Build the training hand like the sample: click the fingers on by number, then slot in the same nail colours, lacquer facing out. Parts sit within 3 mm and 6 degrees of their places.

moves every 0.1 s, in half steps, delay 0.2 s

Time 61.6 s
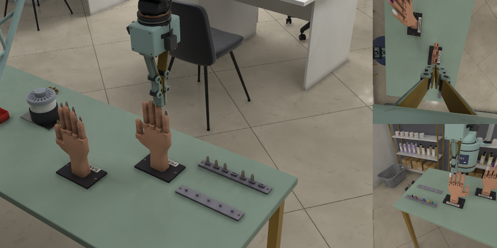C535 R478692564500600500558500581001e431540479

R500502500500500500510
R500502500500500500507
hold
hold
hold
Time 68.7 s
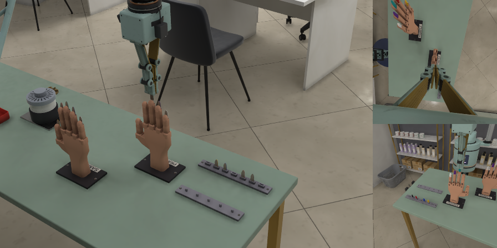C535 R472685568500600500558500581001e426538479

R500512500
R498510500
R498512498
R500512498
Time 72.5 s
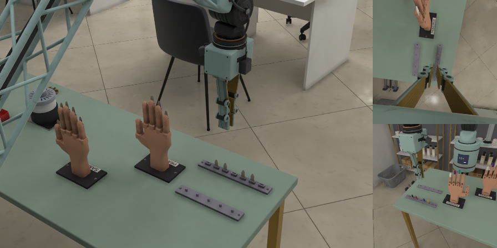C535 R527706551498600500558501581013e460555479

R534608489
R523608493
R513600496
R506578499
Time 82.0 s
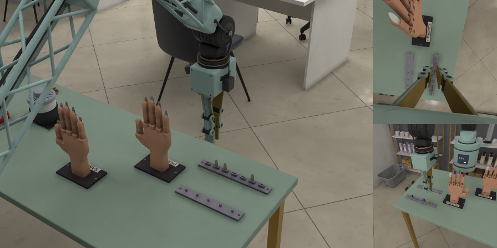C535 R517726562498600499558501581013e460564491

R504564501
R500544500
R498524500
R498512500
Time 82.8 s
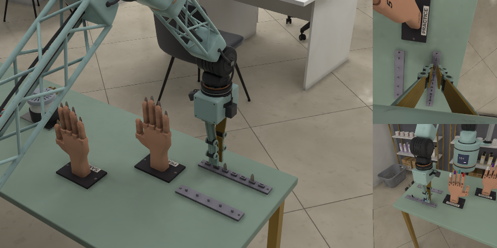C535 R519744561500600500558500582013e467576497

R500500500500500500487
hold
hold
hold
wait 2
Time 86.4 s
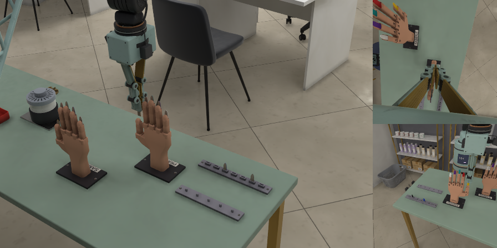C535 R460704577500600500558500582001e424546491

hold
R500502500
R500506500
R500508500
R500510500
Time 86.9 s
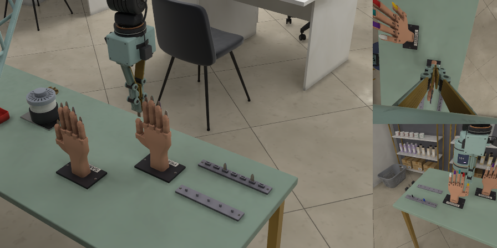C535 R460705577500600500558500582001e424546492

R500512500
R500512500
R500512500
R500510500
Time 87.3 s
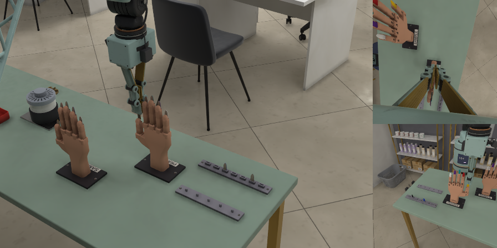C535 R460707577500600500558500582001e425547493

R500512500
R500512500
R500510500
R500506500
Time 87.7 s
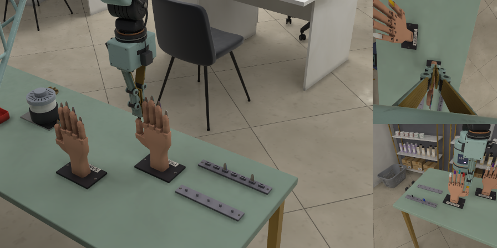C535 R460709577500600500558500582001e425548494

hold
hold
R500500500
hold
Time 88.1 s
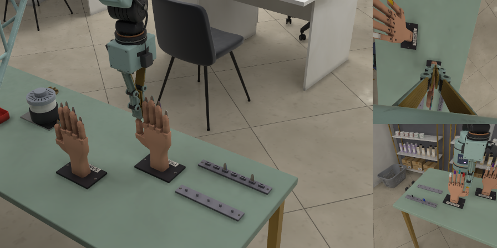C535 R460710577500600500558500582001e425549494

hold
hold
R500500500500500500510
R500500500500500500507
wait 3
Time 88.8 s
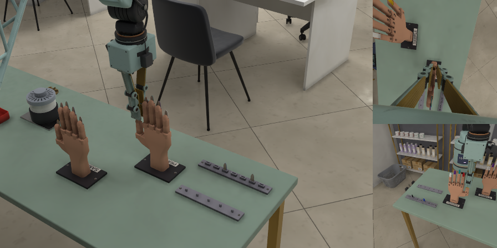C535 R460710577500600500558500582013e425549494

hold
R500484500500500500540
R500464500500500500540
R500434500500500500540
R500416500500500500540
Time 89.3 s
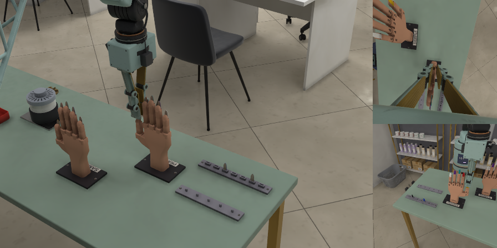C535 R460708577500600500558500582013e425548494

R500404500500500500533
R500400500
R500404500
R500414500
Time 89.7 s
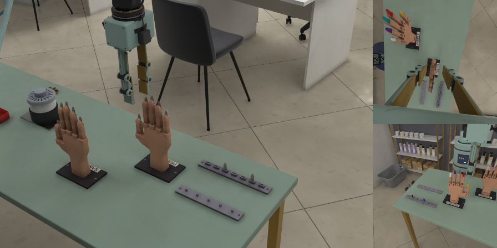C535 R460690577500600501558499581060e422542486

R500436500
R500460500
R500484502
hold
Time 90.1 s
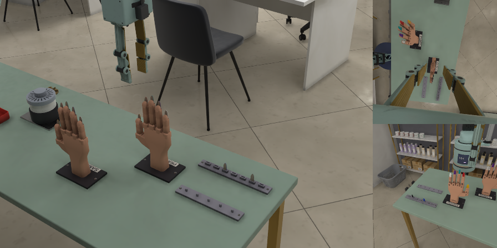C535 R460674577500600501558499581060e419536479

hold
hold
hold
hold
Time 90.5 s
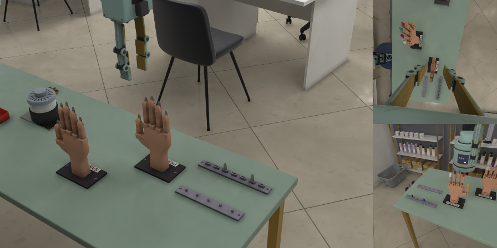C535 R460672577500600500558500581060e419536479

hold
hold
hold
hold
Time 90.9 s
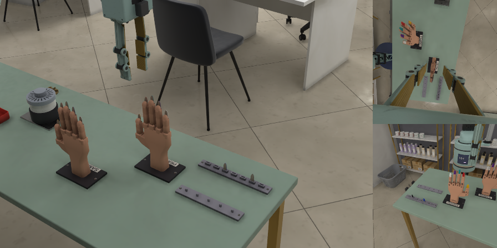C535 R460672577500600500558500581060e419536479

hold
hold
hold
hold
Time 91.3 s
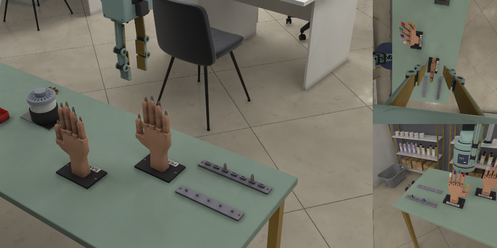C535 R460672577500600500558500582060e419536479

done
